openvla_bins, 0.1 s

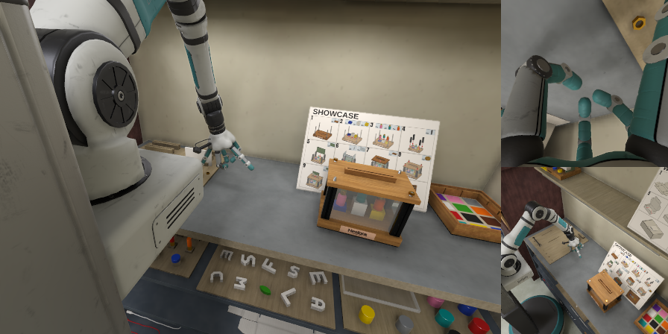R -87 -10 922, 20 80 56, 31 -59 74, 22, tips 0 -19 133, 111 -37 130, 11 15 133, -11 16 133, -113 -36 129. Base. Camera 486, 6 -89 -46

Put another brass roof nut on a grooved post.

116 126 130 121 111 129 35 128 128 128 127 128 129 128 128 128 128 128 128 128 128 128 128 128 128
